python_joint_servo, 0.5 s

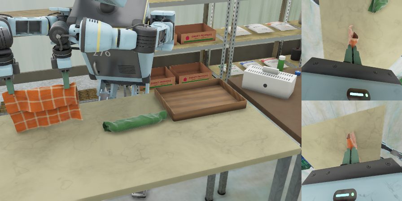R joints 136 37 -95 76 101 -96 -78, 601 -252 188, 0 1 -100, -89 -46 0, 2. L joints 131 -2 -84 72 98 -98 11, 508 -75 189, 0 -1 -100, 90 45 0, 2. Torso joints 355. Base. Camera 1588 417 757, -86 -13 -49, -15 99 0
right.servo_j([2.366, 0.640, -1.661, 1.335, 1.765, -1.678, -1.353])
right.gripper.move(0.002)
left.servo_j([2.289, -0.032, -1.474, 1.251, 1.717, -1.703, 0.194])
left.gripper.move(0.002)
torso.move(0.355)
base.move(0.000, 0.000, 0.000)

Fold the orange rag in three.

right.servo_j([2.289, 0.478, -1.714, 1.084, 1.739, -1.587, -1.451])
right.gripper.move(0.000)
left.servo_j([2.231, -0.009, -1.559, 1.138, 1.678, -1.627, 0.044])
left.gripper.move(0.000)
torso.move(0.351)
